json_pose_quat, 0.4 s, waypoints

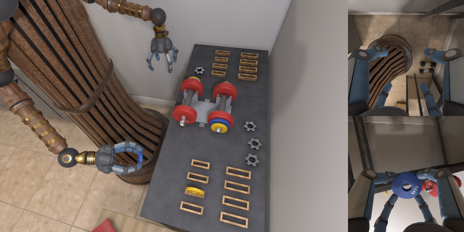R 264 -306 787, 87 32 -37, 11 61 78, 81, tips 0 -49 179, 52 1 179, 0 52 179, -49 1 179. L 210 308 793, 0 -14 -99, 71 70 -10, 136, tips 0 78 179, 77 0 179, 0 -78 179, -77 0 179. Base. Camera 583 -547 1621, -21 50 -84, 96 26 -9
{"right": {"position": [0.264, -0.306, 0.787], "rotation": [0.439, 0.266, 0.783, 0.351], "gripper": 0.081, "thumb": [0.000, -0.049, 0.179], "index": [0.052, 0.001, 0.179], "middle": [0.000, 0.052, 0.179], "ring": [-0.049, 0.001, 0.179]}, "left": {"position": [0.210, 0.308, 0.793], "rotation": [0.027, 0.382, 0.922, -0.064], "gripper": 0.136, "thumb": [0.000, 0.078, 0.179], "index": [0.077, 0.000, 0.179], "middle": [0.000, -0.078, 0.179], "ring": [-0.077, 0.000, 0.179]}, "base": [0.000, 0.000, 0.000]}

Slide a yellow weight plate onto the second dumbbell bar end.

{"right": {"position": [0.269, -0.262, 0.882], "rotation": [0.365, 0.272, 0.719, 0.526], "gripper": 0.066, "thumb": [0.000, -0.031, 0.173], "index": [0.027, 0.004, 0.171], "middle": [-0.001, 0.026, 0.170], "ring": [-0.024, 0.002, 0.170]}, "left": {"position": [0.210, 0.307, 0.800], "gripper": 0.135, "middle": [0.000, -0.077, 0.179], "ring": [-0.078, 0.000, 0.179]}}
